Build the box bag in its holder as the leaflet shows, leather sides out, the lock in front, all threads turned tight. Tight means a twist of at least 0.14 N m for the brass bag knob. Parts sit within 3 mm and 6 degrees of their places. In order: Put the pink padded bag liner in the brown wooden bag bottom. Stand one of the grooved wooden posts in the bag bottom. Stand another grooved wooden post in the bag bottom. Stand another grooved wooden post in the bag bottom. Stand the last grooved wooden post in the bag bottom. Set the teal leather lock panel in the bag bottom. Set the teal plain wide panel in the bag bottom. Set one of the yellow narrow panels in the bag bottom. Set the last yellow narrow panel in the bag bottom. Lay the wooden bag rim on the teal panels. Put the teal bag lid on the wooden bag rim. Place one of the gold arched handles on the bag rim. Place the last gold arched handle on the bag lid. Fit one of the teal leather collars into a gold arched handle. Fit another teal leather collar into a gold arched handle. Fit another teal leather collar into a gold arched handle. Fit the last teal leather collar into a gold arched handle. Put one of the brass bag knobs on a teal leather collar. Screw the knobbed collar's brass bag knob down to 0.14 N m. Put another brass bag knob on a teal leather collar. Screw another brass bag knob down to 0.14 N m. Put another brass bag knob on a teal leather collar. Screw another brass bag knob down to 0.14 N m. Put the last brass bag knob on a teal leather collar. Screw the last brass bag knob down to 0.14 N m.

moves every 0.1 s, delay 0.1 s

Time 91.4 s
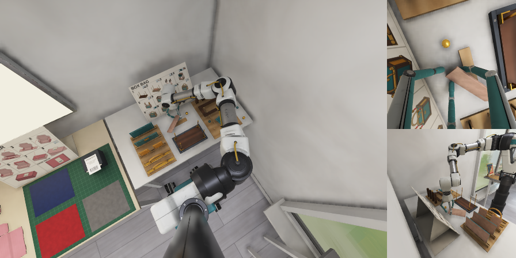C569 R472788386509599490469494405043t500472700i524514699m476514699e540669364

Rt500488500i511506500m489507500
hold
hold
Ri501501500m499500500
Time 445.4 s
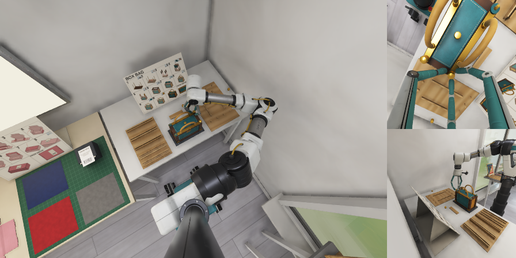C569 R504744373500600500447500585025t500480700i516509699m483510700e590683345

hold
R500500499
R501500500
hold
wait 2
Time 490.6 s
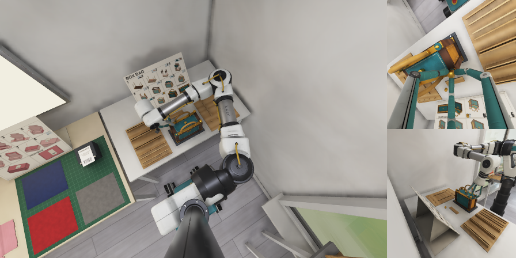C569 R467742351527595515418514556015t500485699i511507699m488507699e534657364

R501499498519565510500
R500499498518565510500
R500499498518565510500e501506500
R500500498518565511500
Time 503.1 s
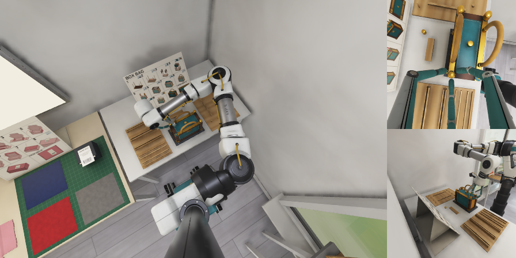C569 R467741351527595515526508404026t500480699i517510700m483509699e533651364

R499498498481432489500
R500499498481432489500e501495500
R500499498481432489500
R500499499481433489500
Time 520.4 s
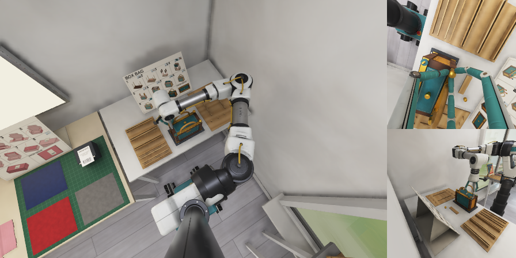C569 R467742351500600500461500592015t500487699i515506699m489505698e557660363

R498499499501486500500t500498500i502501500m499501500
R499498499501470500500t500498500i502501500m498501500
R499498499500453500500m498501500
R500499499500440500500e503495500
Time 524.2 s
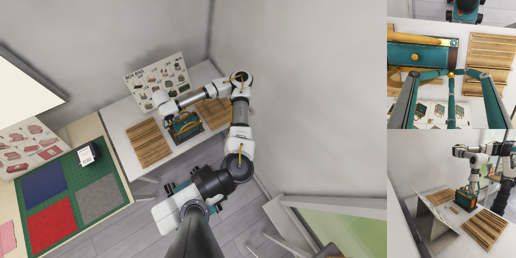C569 R466741351499600500400499492014t500486698i511507699m489506698e557657363

R500498499500509500500
R500498498500510500500
R500498498500510500500i486491494m511491495
R500498498500510500500
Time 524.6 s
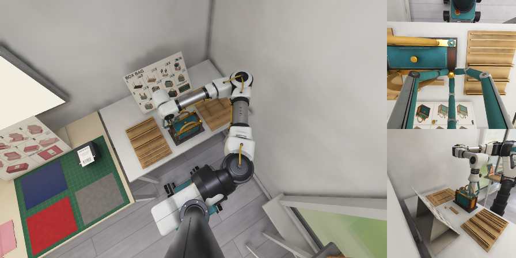C569 R466741351499600499400499500014t500486698i512506699m490507698e557658363

R500498498501510500500
R500498498501510500500t500511496i484492493m512489494
R500499498500510500500t500513495i481491492m514487493
R500498498500510500500t500515495i478491491m515485492
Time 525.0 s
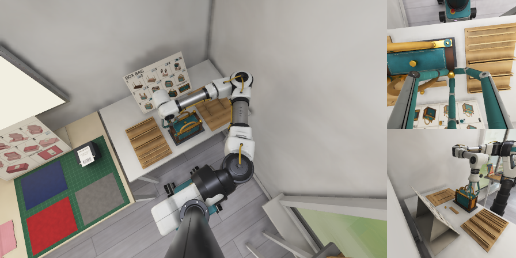C569 R466741351499600500401499512014t500486698i512505699m490508698e557658363

R500498499500510500500t500516494i477490490m517484491
R500498498500510499500i476490490m517482491
R499498498500508499500m516482491
R499498498500506500500i475491489m515481491
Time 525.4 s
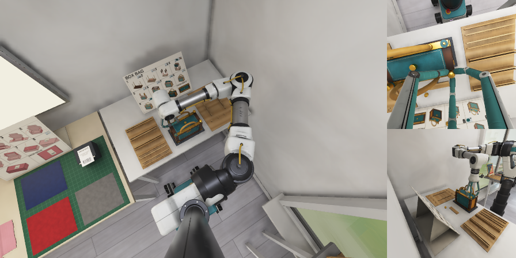C569 R466741351499600500403499523013t500486698i512505699m492508698e557658363

R499498498500505500500m514481491
R500498498500504500500i474492490
R500498498500504500500
R499498498500504500500i474493489m514479491
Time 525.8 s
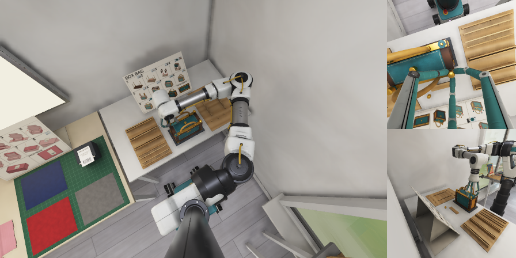C569 R466741351500600500404500529013t500486698i512504699m492508698e557659363

R500498498500504500500
R500499498500499500500
hold
Ri473494490m514479491
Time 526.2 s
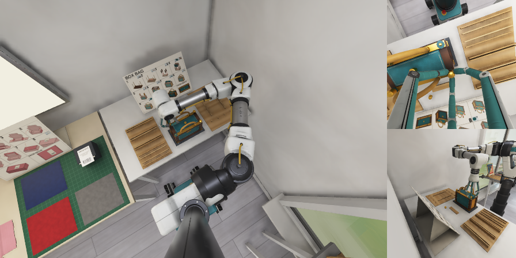C569 R466741351500600499405500531013t500485698i512505699m491507698e557659363

hold
hold
R500498498500504500500
R499498499500506500500t501515495i474491489m520492492
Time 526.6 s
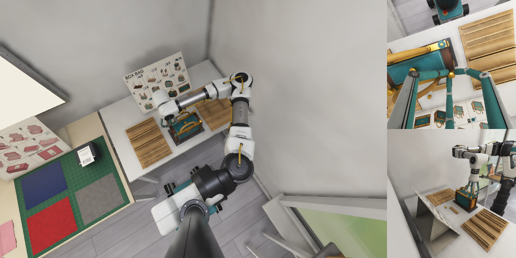C569 R466741350500600499404500529013t500486697i511506699m487499698e557659363

R499497499500506500500
Rt501515495i475491490m520493492
hold
hold
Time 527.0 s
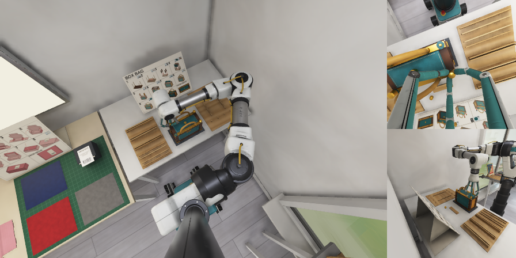C569 R466741351499600499406500534013t500487697i512506699m488501698e557659363

R498498498501504500500t501514496i475491490m520494492
R498498498501507500500
R498498498500507500500t501513495i476491490m520495492
Rt501512496i477492491m519496493
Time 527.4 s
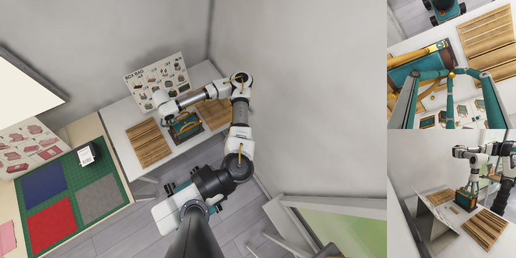C569 R466741351500600500407500537013t500487698i512506699m488502698e557659363

Rt501511496i478493491m518496493
R498498498m517497494
Rt501510497
hold
R498498498501502500500
R498498498501505500500t501509497m517498494
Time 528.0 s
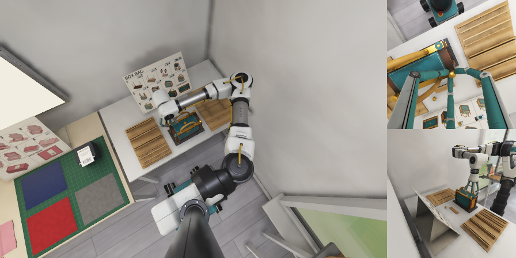C569 R466741351500600499409500541013t500487698i513506699m489503698e557659363

R498498498500508500500t501509497i478494492
R498498498500510500500t501509497
R498498498500510500500t501509497
R498498498500511500500
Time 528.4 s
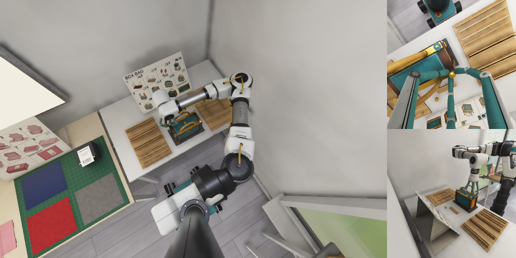C569 R466741351500600499412500547013t500487698i514506699m489504698e556659362

R497498498500511500500
R497498498500511500500
R497498499500510500500t501509497i476495491m518495494
R498498499500510500500t501509497i474495490m519494493
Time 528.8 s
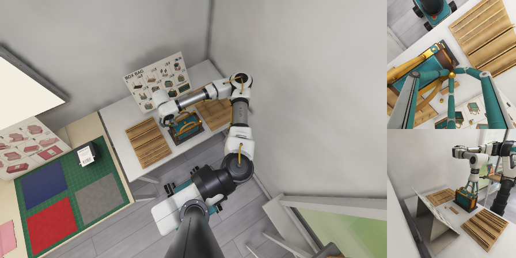C569 R466741350500600499418500557014t500487698i513505699m489506699e556660363

R498498500501510500500
R499498499501511500500t501508497i477497491
R499498499501511500500
R499498499500511500500t501507498i476499492m520492492
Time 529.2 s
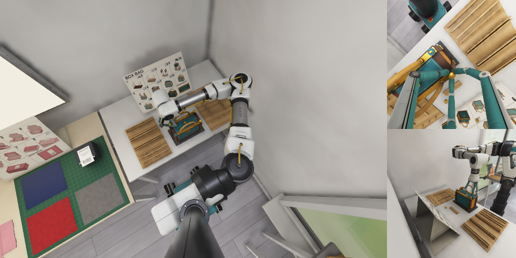C569 R466741350500600500425500566013t500488698i512504699m488507699e556660363

R499498500500510500500t501508498i474498491m522490491
R499498500500510500500t501508497i474499490m522489490e503497500
R499498499500510500500t501508498i474500491m520489492
R499498499500511500500t501507498i474501491m519489492
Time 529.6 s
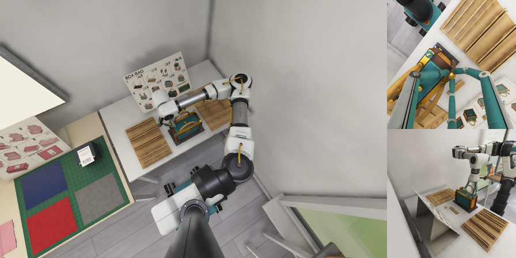C569 R466741350500600499434500575013t500488698i512504699m489509699e556660363

R499498499500511500500t501506498m518488492
R499498500500511500500t501506498i476502492m517488492
R499498500500510500500t501506498
R500498500500510500500t501506498i477502492m516487492
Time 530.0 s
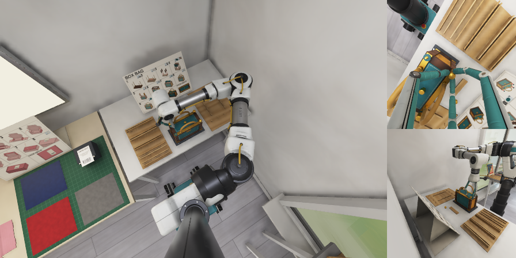C569 R466741350500600499443501582013t500488698i512503699m489510699e556660363

R500499500500511500500t501506498i477503493
R500499500500511500500t501506498m516485493
R500498500501510500500
R500498500501508500500t501507498m515484493
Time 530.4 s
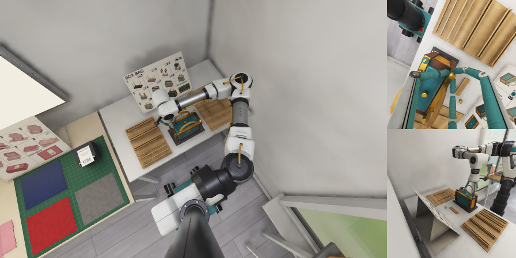C569 R466741350500600499453501588014t500488698i512502699m489511699e557660363

hold
R500498500500504500500t501507498m515483492
R500498500500504500500
R500498500500504500500t501507498i479505494m514482493
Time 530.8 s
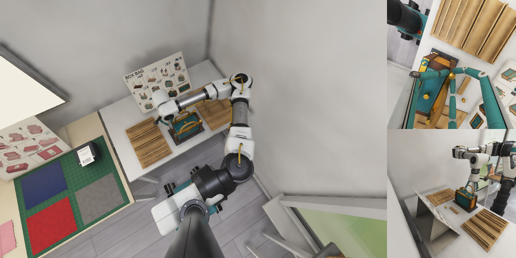C569 R466741350500600500459500591014t500488698i512501698m489511699e557660363

R500499500500504500500
Rt501507497i480506494m513481492
Rt501507497i481506494
Rt501505499m516488493
